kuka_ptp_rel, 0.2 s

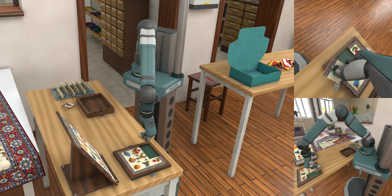R joints -37 41 90 50 -32, 465 304 85, -22 -57 -79, 28 74 -61, 0, tips 45 50 117, 20 43 118, 5 41 112. Torso joints 630. Base. Camera 1399 936 864, -74 -49 -46, -58 82 5

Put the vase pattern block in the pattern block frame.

PTP_REL {A1 -0.76, A2 5.03, A3 -7.44, A4 2.32, A5 8.76}
